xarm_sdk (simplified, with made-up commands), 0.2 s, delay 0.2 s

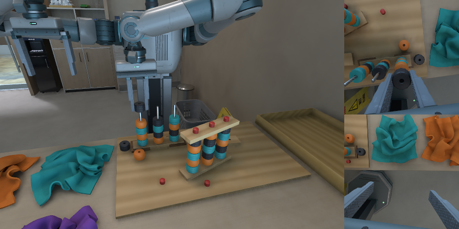R 434 -358 312, 0 0 -100, 0 -100 0, 128. L 496 -64 196, 0 0 -100, 14 -99 0, 38. Base. Camera 1102 -14 495, -87 10 -48, 11 99 2
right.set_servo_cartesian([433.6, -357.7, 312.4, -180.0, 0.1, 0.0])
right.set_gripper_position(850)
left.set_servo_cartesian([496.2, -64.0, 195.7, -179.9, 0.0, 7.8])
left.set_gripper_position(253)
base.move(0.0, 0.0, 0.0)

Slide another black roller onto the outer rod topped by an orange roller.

right.set_servo_cartesian([433.7, -357.8, 312.2, -180.0, 0.1, 0.0])
left.set_servo_cartesian([496.2, -63.9, 154.2, -180.2, -0.3, 7.9])
left.set_gripper_position(187)
base.move(0.1, -0.1, 0.0)
